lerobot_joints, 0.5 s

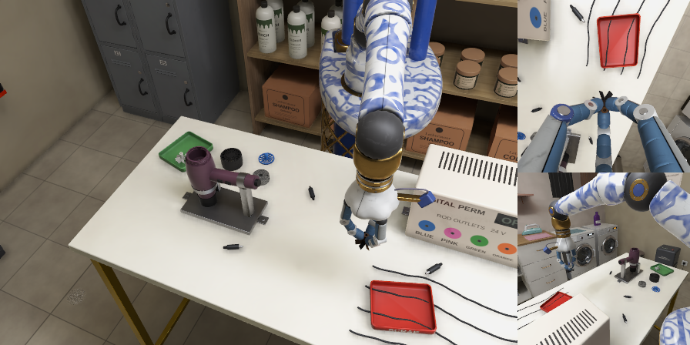R joints 3 48 -6 57 4 76 30, 650 -62 191, -1 0 -100, 79 -62 -1, 6, tips 0 -10 146, 9 6 147, -10 6 146. Torso joints 580. Base. Camera 1210 -165 935, -69 -11 -71, -7 99 -9
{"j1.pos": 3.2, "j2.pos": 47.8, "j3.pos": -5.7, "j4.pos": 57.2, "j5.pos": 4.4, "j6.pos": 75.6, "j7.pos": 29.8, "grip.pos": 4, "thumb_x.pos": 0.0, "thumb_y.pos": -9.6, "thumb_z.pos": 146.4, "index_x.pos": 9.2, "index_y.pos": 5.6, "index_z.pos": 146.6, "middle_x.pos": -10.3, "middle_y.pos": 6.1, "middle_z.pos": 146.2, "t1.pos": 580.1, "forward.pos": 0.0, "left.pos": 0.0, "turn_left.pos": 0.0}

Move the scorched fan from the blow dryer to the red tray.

{"j1.pos": -1.0, "j2.pos": 61.1, "j3.pos": -3.8, "j4.pos": 50.2, "j5.pos": 3.4, "j6.pos": 69.0, "j7.pos": 28.0, "grip.pos": 0, "thumb_x.pos": -1.0, "thumb_y.pos": -3.6, "thumb_z.pos": 143.5, "index_x.pos": -0.8, "index_y.pos": 1.6, "index_z.pos": 140.6, "middle_x.pos": 0.7, "middle_y.pos": 1.1, "middle_z.pos": 140.2, "t1.pos": 580.1, "forward.pos": -0.1, "left.pos": 0.0, "turn_left.pos": 0.0}
